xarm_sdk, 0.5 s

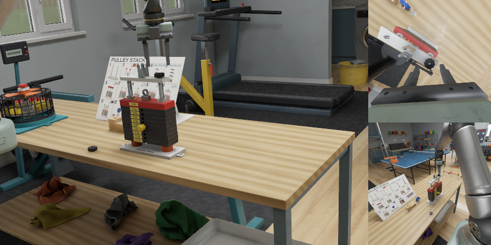R 490 -376 1094, 0 0 -100, 64 -77 0, 52. Base. Camera -536 -1310 1294, 74 61 -28, 61 -78 -9
arm.set_servo_cartesian([489.8, -375.9, 1093.5, -179.9, 0.0, 39.5])
arm.set_gripper_position(404)
base.move(0.0, 0.0, 0.0)

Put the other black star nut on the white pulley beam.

arm.set_servo_cartesian([477.2, -340.7, 1144.0, -179.9, 0.2, 66.1])
base.move(0.0, -0.3, 0.0)
